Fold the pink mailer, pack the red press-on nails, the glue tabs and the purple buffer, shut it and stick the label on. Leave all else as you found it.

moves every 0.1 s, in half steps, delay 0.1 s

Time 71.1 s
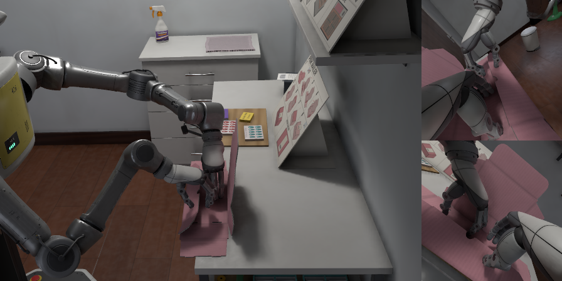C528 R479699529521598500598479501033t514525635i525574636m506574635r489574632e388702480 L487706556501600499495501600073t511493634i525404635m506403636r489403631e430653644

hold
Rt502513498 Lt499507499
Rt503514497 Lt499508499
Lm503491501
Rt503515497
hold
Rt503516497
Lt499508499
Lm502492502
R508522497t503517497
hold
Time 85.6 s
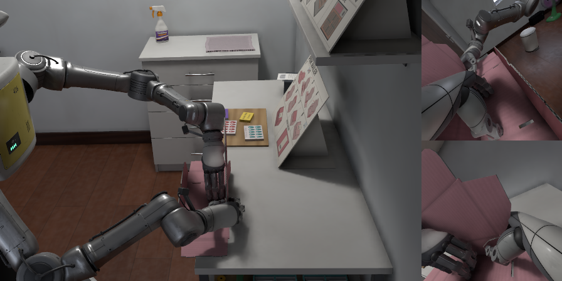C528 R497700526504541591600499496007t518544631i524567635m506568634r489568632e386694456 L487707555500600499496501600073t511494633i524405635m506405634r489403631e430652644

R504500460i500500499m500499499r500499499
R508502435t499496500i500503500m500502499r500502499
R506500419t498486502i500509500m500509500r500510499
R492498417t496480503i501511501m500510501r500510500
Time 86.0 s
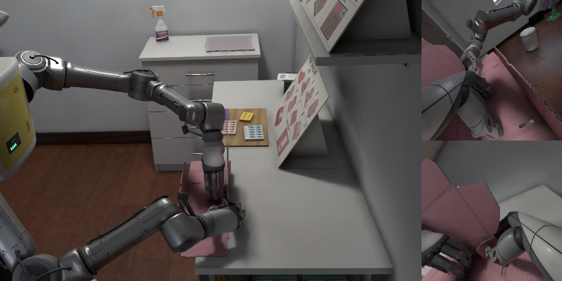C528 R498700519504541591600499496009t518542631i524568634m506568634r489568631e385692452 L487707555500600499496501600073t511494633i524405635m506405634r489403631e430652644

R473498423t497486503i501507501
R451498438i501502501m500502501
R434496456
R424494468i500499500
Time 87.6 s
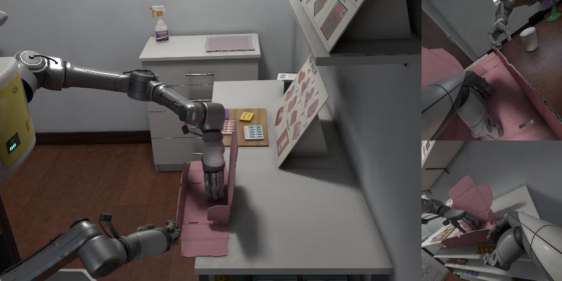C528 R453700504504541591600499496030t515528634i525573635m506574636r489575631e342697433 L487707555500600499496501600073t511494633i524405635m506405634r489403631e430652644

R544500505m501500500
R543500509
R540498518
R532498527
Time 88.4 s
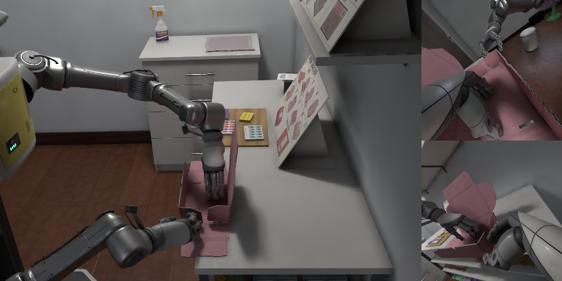C528 R466701512504541591600500496029t515528634i525573635m507574635r489575631e357699440 L487707555500600499496501600073t511494633i524405635m506405634r489403631e430652644

R510500545
R513502545
R515500543
R510500534i500499500m500496500r500497500
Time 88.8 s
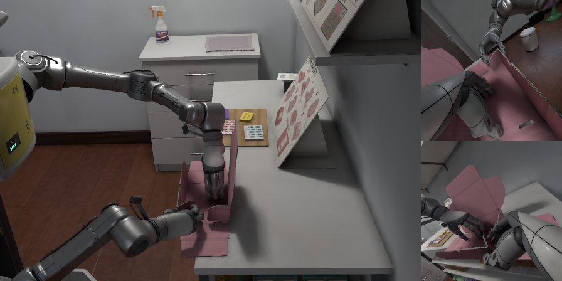C528 R469701523504541591600500496031t515527634i525575636m507574635r489575631e361703448 L487707555500600499496501600073t511494633i524405635m506405634r489403631e430652644

R501500520m500495500r500495500
R495500509m500495500
R492500503t501508499i500495499m499498499r500495500
R494500503t502525493i499486496m499494497r500496500
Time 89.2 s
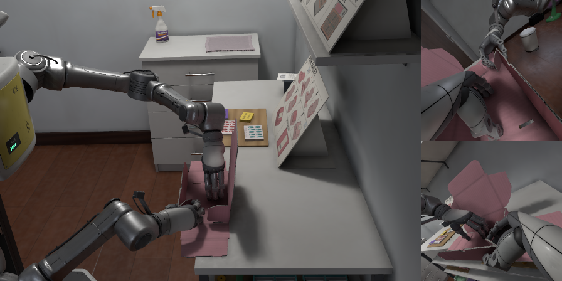C528 R469701526504541591600500496028t515527634i525574636m507570636r489570631e361704450 L487707555500600499496501600073t511494633i524405635m506405634r489403631e430652644

R496500502t504538484i498478492m499490495
Rt504538482i497479492m500490496
Rt502528486i498482493m500491497
Rt501526487i498481492r500497500
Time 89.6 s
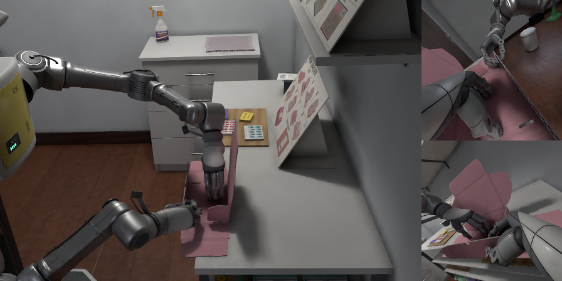C528 R468701527504541591600500496003t518543630i524563633m506562632r489566631e361705450 L487707555500600499496501600073t511494633i524405635m506405634r489403631e430652644

R503498500t501524489i498481493m500493498r500495500
Rt500520492i498487496m500495499
Rt499514495i498491498m500497500
Rt497507498i499495499m500499500
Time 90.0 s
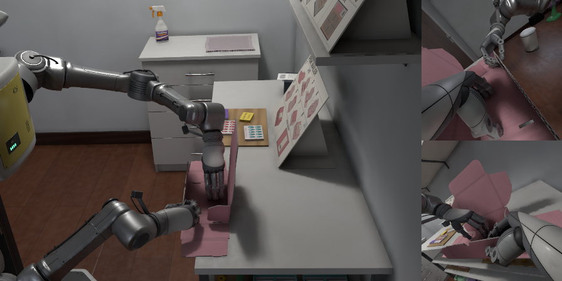C528 R468701526504541591600500496003t517542631i524562634m507561633r489562631e361704450 L487707555500600499496501600073t511494633i524405635m506405634r489403631e430652644

Rt496501500i500499500m500501501
Rt496498500i500500499m500502500
Rt497498500i501501500
Rt497500501i500499501m500500501r500498500
Rt498500501i500500501r500497500
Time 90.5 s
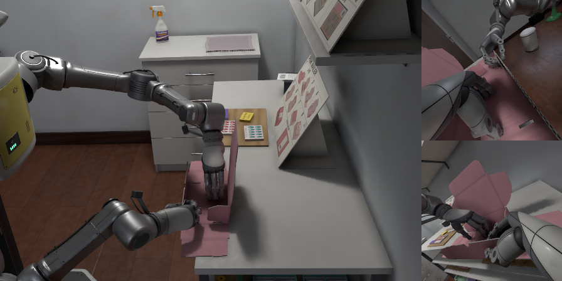C528 R468701526504541591600500496008t517538633i524563634m507562634r489561631e361704450 L487707555500600499496501600073t511494633i524405635m506405634r489403631e430652644

Rt498501500i500499500
R503500500t499501500r499500500
R506500500t500500499i500501500m500501499r500502500
R507500498
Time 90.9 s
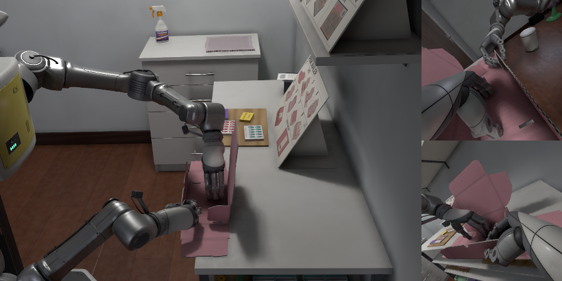C528 R468701526504541591600500496010t516537634i525563635m507562635r489559631e361704450 L487707555500600499496501600073t511494633i524405635m506405634r489403631e430652644

R508500497t500500499i500502500m500502499r501503500
R502500483t501503499i500499500m500499500r501500500
R490500455t501503499m500500501r500500499
R481500429t500501499i500502499m500503500r500503500
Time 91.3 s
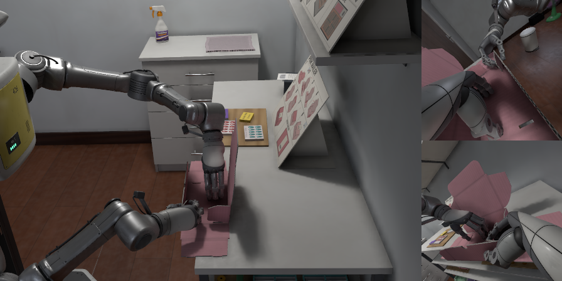C528 R469701525504541591600500496015t516533634i525565635m507563634r489562631e362703449 L487707555500600499496501600073t511494633i524405635m506405634r489403631e430652644

R483500412t499495500i500508499m500509500r499508500
R483502406503506500500t498489501i500513500m500512501r500515501
R476504408506518500500t498491501i500510501m500510501
R461508415507528498500r500508500
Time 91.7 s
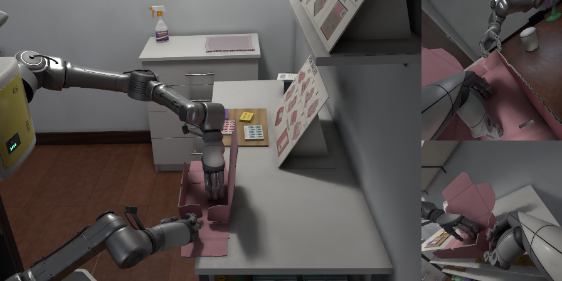C528 R466701508506540591600499494025t515530633i525572635m507571634r489570631e355698438 L487707555500600499496501600073t511494633i524405635m506405634r489403631e430652644

R448512423510534498500i500501500
R446526437510536498500
R455548451510536498500
R473566470507528498500
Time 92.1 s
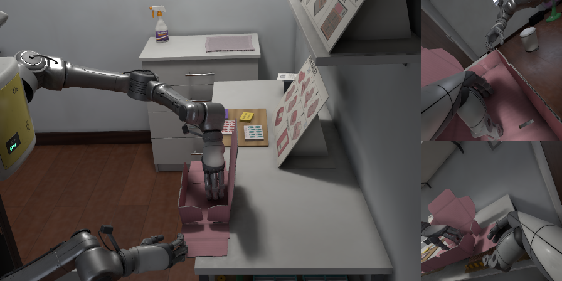C528 R457704490530534589595499469036t514525634i525577635m507576635r489577631e329705442 L487707555500600499496501600073t511494633i524405635m506405634r489403631e430652644

R491568489506516500500
R500550500503506500500
R500526503
R500506503
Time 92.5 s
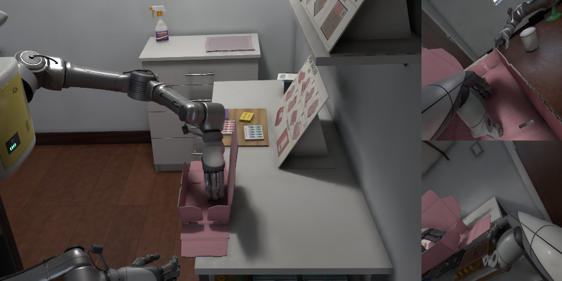C528 R455715487539531587591500459036t514525634i525577635m507576635r489577631e325708447 L487707555500600499496501600073t511494633i524405635m506405634r489403631e430652644

hold
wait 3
R501498501
hold
hold
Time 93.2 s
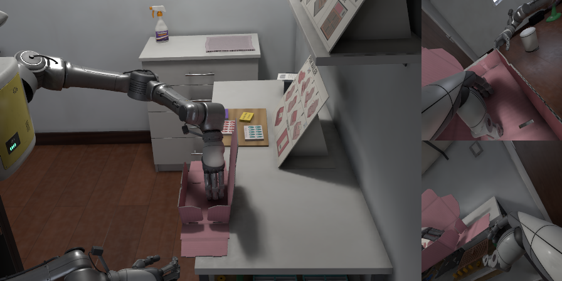C528 R455716487539531587591500459036t514525634i525577635m507576635r489577631e325708448 L487707555500600499496501600073t511494633i524405635m506405634r489403631e430652644

hold
R516500504t500503500i500498500m500497500r500497500
R531500504t500505499i500499500m500499500
R538500505t501515497i499493499m500497499
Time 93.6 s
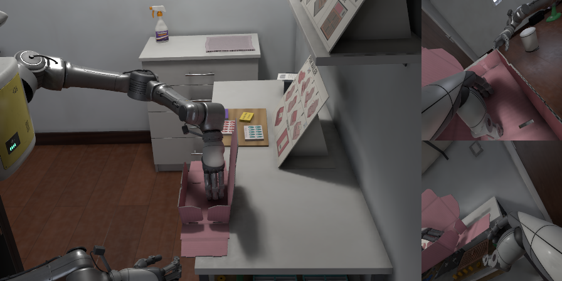C528 R457716487539531587591500459033t515526634i525576635m507575635r489576631e326708448 L487707555500600499496501600073t511494633i524405635m506405634r489403631e430652644

R534496504499500499500t500500501i500499500m500500501
R521476503495496493500t500501500i500499500m500499500
R508456500488492486500t498491502i501504501m500502501r500502500
R500452500484488479500t499495500m500502500
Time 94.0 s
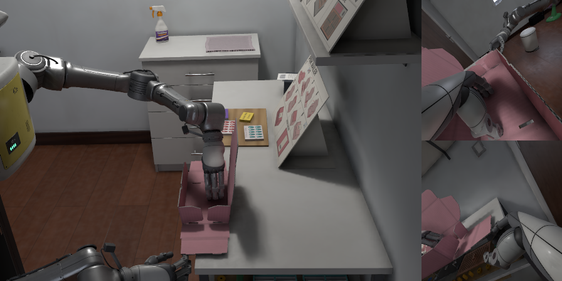C528 R463713488538531587592496461027t515531634i524573635m507574635r489574631e332708447 L487707555500600499496501600073t511494633i524405635m506405634r489403631e430652644

R500456506480486474500m500501500r500501500
R503462508477484471500t500497500i500503500m500502500r500502500e518460448
R505464510477484471500t500499500i500502500m500501500r500501500e523452442
R506464514479484473500t500497500i500504500m500503500r500503500
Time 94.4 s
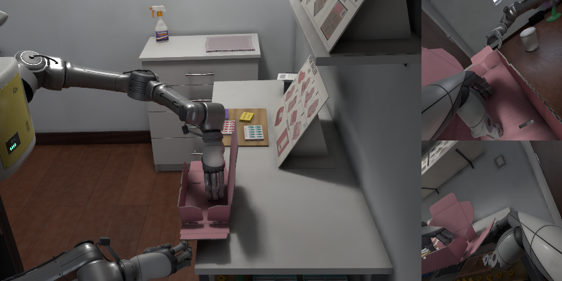C528 R463704489536537586593474473035t514525634i525577635m507576635r489577631e335701438 L487707555500600499496501600073t511494633i524405635m506405634r489403631e430652644

R509464517479482473500t500499500i500503500m500501500r500501500
R512468519477482471500t499497500i500505500m500503500r500503500e547426434
R514472518477484471500t500498500i501503500m500501500r500501500e541456467
R514472523479484473500t499497500i501505500m500503500r500503500e533498503
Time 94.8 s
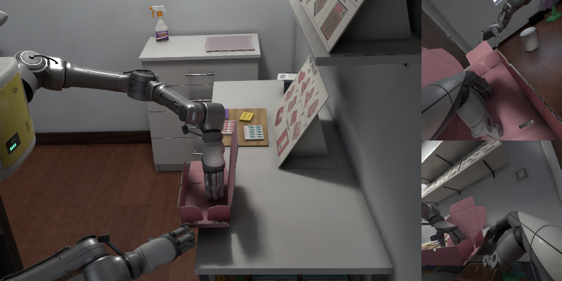C528 R465698492534543584587452489040t514523634i524580635m507579635r489579631e343688425 L487707555500600499496501600073t511494633i524405635m506405634r489403631e430652644

R514472526477482471500i501503500m500501500r500501500
R514474529477482471500t500497500i500506500m500503500r500503500
R515476530477482471500t500499500i500504500r500501500
R515480530476484473500t500497500i500506500m500503500r500503500
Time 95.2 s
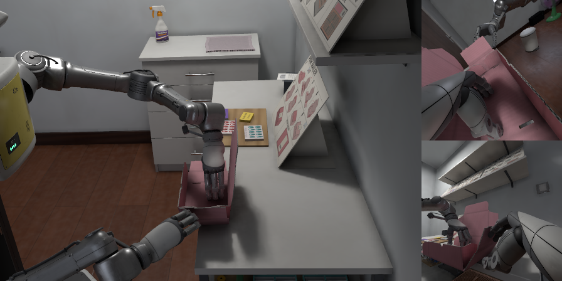C528 R468692497534549580573433510047t514520634i525584635m507582635r489582631e350692429 L487707555500600499496501600073t511494633i524405635m506405634r489403631e430652644

R517484532477484471500t500498500i500503500
R517488532479484473500t499497500i500505500m500503500r500503500
R518488533479484473500i500503501m500502500
R520490535476484473500t500498500i500504501m500502500r500502500
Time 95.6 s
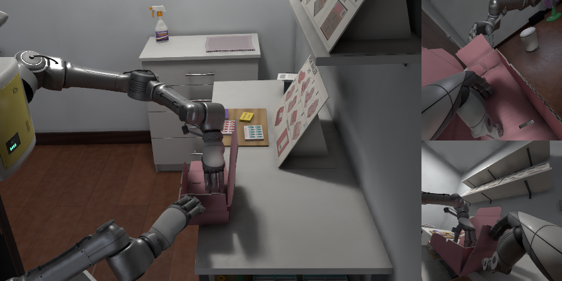C528 R472690504536554576556422529053t513517634i525588635m507585636r489585631e358695435 L487707555500600499496501600073t511494633i524405635m506405634r489403631e430652644

R520494535476482473500t500498500r500502500
R519494536477482471500i501501500
R517496537479484473500
R514498538479484473500i501499499
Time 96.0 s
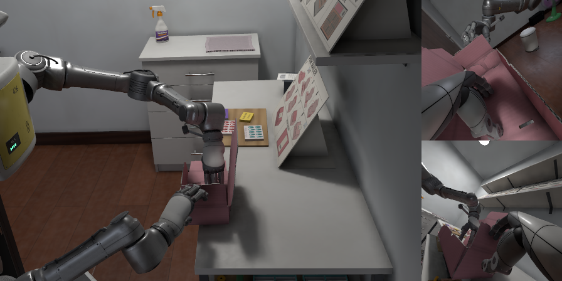C528 R475689511538558572534419547055t513515634i525588636m507586636r489587631e367695441 L487707555500600499496501600073t511494633i524405635m506405634r489403631e430652644

R513502536478484474500
R516510533478480480500
R520520529478476488500i500501500
R516522521477478501500
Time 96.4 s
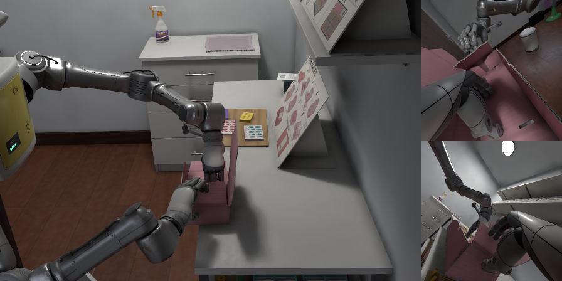C528 R478690516539561569516422560055t513515634i525587635m507586636r489587631e373694444 L487707555500600499496501600073t511494633i524405635m506405634r489403631e430652644

R511524515475484512500
R508534510478486515500
R507540507484484515500t500501500r500499500e544470505
R505530507482486514500t500503500m500498500r500497500e540468501
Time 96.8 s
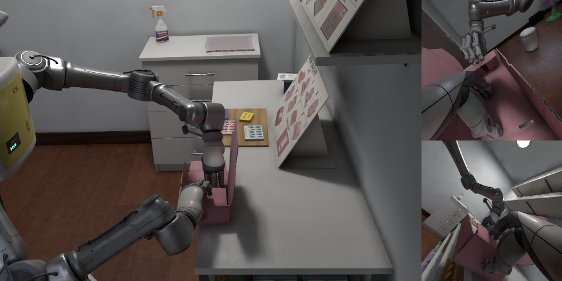C528 R479698519524574563511433574056t513515634i525588635m507587635r489587631e385687445 L487707555500600499496501600073t511494633i524405635m506405634r489403631e430652644

R503512506475490512500t500508499i499496500m500496499r500495500e536462493
R503508508469492513500t500507499e536458493
R506508508469492513500t500505499r500499500
R505510507467492513500t499502500r500499500
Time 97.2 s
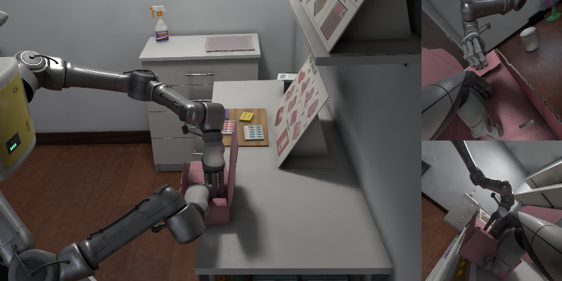C528 R480700520515584552511447584048t514522633i524586635m507585634r489583631e391681444 L487707555500600499496501600073t511494633i524405635m506405634r489403631e430652644

R504510504469492513500t500503500i500497500m500496500
R503504503479494508500t500503500i500497500
R501500501492498503500t500504499i500496500m500496500
Rt500503500r500499500
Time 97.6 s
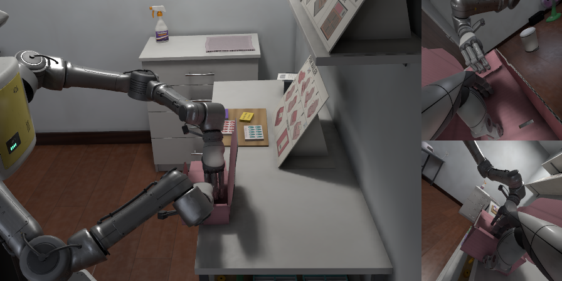C528 R480701520507593537509463592042t514524634i524583635m507583634r489583631e398673445 L487707555500600499496501600073t511494633i524405635m506405634r489403631e430652644

Rt500503500i500497500m500496501
Rt500504500m500497500
R500502500t500505499i500497500m500496500r500499500
Rt500505499
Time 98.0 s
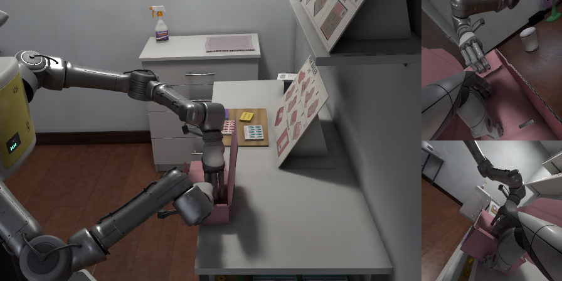C528 R480701520507593537509463592039t514525634i524581635m507581635r489582631e398673445 L487707555500600499496501600073t511494633i524405635m506405634r489403631e430652644

R501502501493498502500t500505499m500496500
R503506500480494507500t500505500i500498500r500499500
R504508498471494508500t500504500i500498500
R504508498472496507500t499504500i500497500m500496500
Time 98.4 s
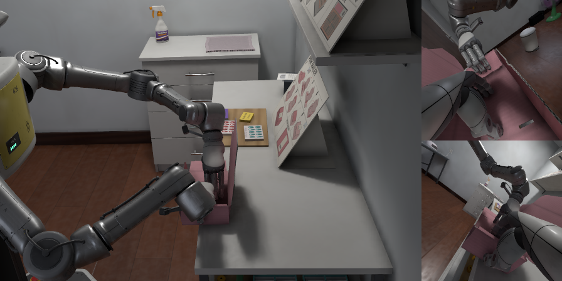C528 R480702519503596526507474596033t515529634i524579635m507578635r489581631e402669446 L487707555500600499496501600073t511494633i524405635m506405634r489403631e430652644

R503508500478498504500t499504499i500496499m500495499r500499500
R501510499480500501500t500506498i500495499m500495499
R501510499480500501500t500507498i500495499m500495499r500499500
R501508499479500502500t500506499i500496500r500498500
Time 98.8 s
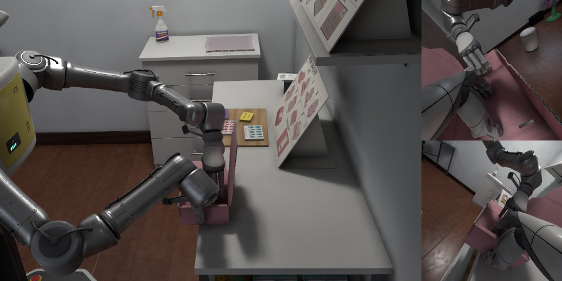C528 R481704518502599513507487599025t516533632i524575634m507575634r489580631e404666447 L487707555500600499496501600073t511494633i524405635m506405634r489403631e430652644

R501508499483500501500t499505499i500496499m499496499
R501504499492500500500t499505499i500495500m499496500r500498500
Rt499506498i499494499m500495499r500498500
Rt499507498r500498500
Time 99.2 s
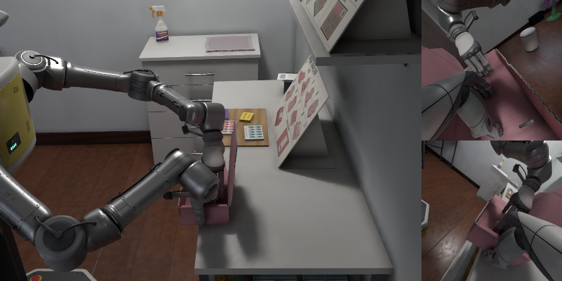C528 R481705517501600504507496600018t517538632i525571634m506572634r489578631e407664448 L487707555500600499496501600073t511494633i524405635m506405634r489403631e430652644

Rt499509498i499494499m500495499r500498500
R500498497503500500500t499509497r500498500
R500496497506500500500t499511497i500493498m500494499r500497500
R501494496506500500500t499512496i500491497m500493498
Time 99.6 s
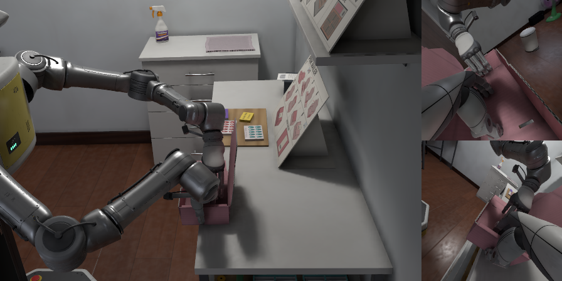C528 R481705517501600505507495600014t517539632i524570635m506571635r489575631e407664448 L487707555500600499496501600073t511494633i524405635m506405634r489403631e430652644

R500492494506500500500t499512496m500492498r500497499
R498490496507500498500t499513495i499491497r500497499
R500492497t499514495i499491498m499493498
R500496500503500500500t499513495i499493498m500495498
